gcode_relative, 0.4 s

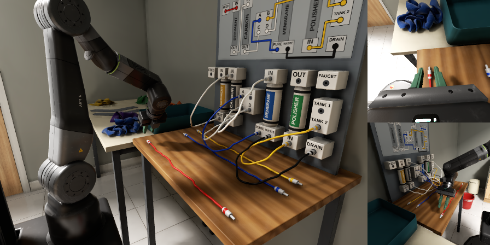R 395 232 870, 0 64 -77, 100 0 0, 26. Base. Camera 90 -628 1171, 47 83 -29, 87 -50 -1

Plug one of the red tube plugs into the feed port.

G91 G1 X-1.1 Y0.1 Z-8.6
